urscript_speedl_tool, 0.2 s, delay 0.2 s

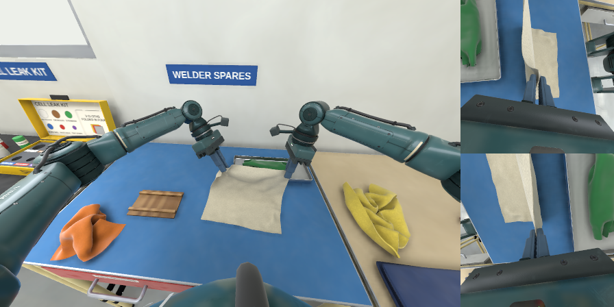R 194 367 371, -16 98 -11, 10 13 99, 2. L -23 357 393, 49 81 -31, -39 -12 -91, 7. Base. Head 6 37. Camera 1299, 0 60 80, 100 0 0

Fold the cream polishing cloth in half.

speedl(in_tool([-0.004, 0.078, 0.040, 0.04, -0.01, 0.00]), a=5) # right
rq_move(254) # right
speedl(in_tool([-0.041, -0.076, 0.026, -0.05, 0.01, -0.10]), a=5) # left
rq_move(241) # left
set_base([0.000, 0.000, 0.00])
set_head([0.00, 0.00])
